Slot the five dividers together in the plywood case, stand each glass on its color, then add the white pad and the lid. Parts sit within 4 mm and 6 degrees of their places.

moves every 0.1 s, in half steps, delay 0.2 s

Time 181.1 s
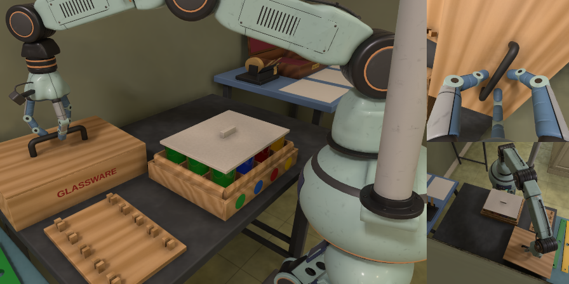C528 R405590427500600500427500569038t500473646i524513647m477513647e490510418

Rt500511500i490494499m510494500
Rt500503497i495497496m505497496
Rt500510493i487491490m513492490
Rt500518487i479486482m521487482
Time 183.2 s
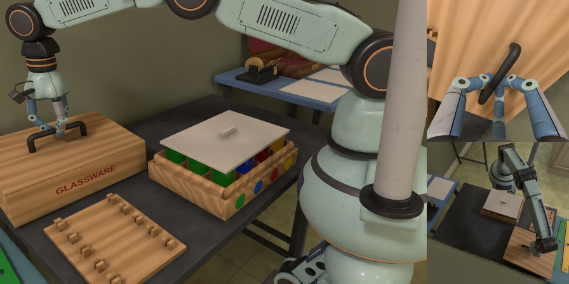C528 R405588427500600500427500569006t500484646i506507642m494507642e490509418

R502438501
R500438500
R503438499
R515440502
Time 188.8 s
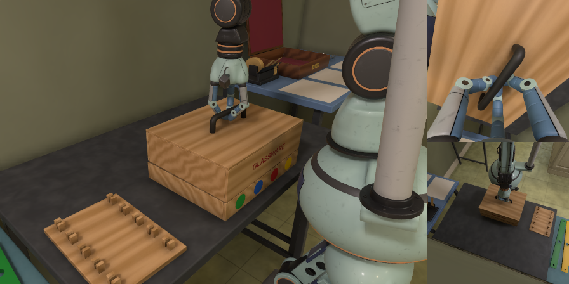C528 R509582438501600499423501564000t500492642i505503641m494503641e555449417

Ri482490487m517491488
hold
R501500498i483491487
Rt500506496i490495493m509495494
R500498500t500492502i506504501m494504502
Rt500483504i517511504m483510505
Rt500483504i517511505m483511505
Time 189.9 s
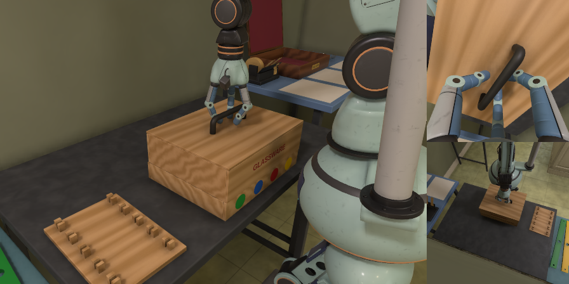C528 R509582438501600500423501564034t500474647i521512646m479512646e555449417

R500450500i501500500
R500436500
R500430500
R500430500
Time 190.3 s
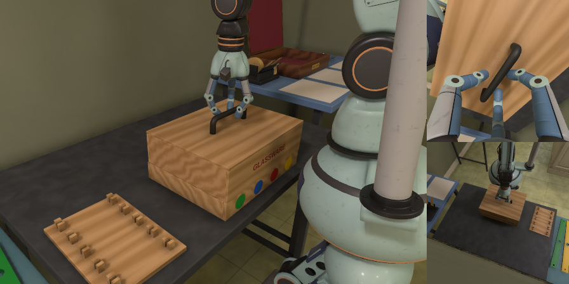C528 R509578438501600500423501564037t500473647i523513647m477514647e560447415

R498446499
R498464499
R500484500
R500496500
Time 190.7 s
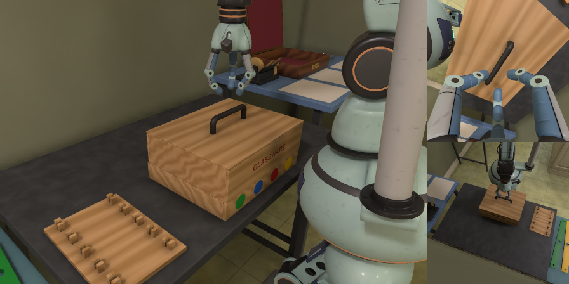C528 R509562438501600500423501564038t500473647i523513647m477514647e571445410

hold
hold
hold
hold
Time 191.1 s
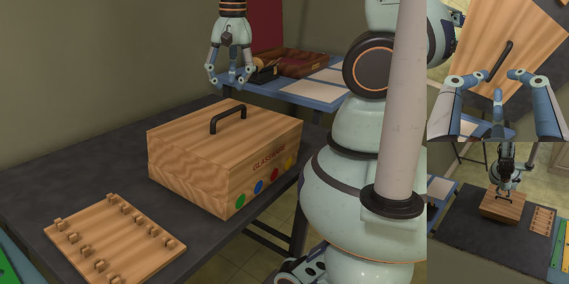C528 R509560438501600500423501564038t500473647i523513647m477514647e572445409

hold
hold
hold
hold
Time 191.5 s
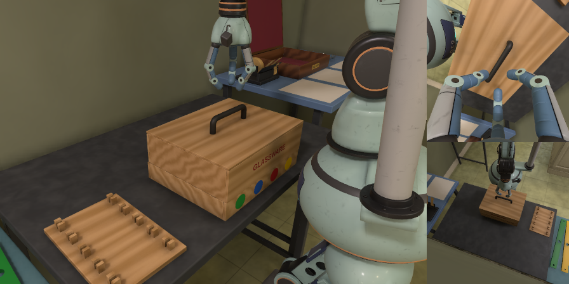C528 R509560438501600500423501564038t500473647i523513647m477514647e572445409

hold
hold
hold
hold
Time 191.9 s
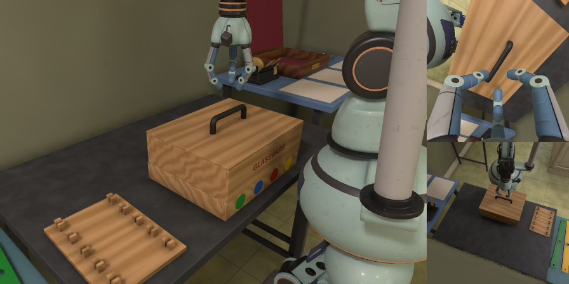C528 R509560438501600500423501564038t500473647i523513647m477514647e572445409

done
